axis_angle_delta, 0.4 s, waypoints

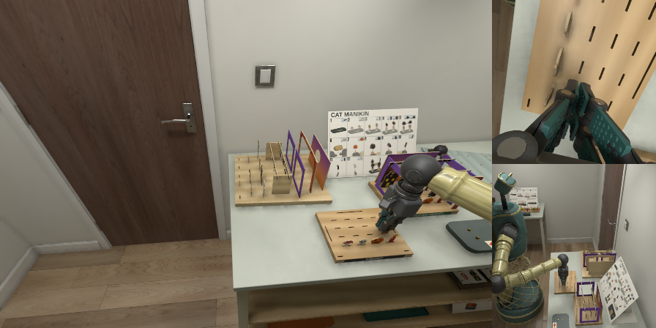R 500 -544 72, -1 0 -100, 100 -7 -1, 2. Base. Camera 135 -15 674, 78 -13 -61, -16 -99 0

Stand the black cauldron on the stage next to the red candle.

position: 0.0 0.1 -0.5; rotation: -0.07 0.04 1.00 0.2; gripper: 0.0
base: 0.0 0.0 0.0
